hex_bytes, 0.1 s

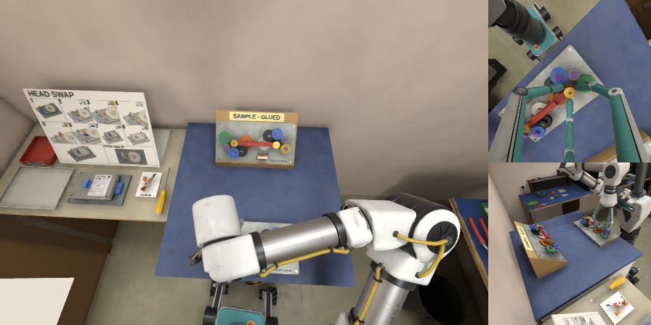R -52 668 88, -1 100 0, -26 0 96, 30, tips 0 -21 199, 18 11 199, -19 11 199. Base. Camera 740, 0 88 47, 100 0 0

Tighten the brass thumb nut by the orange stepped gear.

7FB8018028077EA55ED30800800800800800800800800800800800800
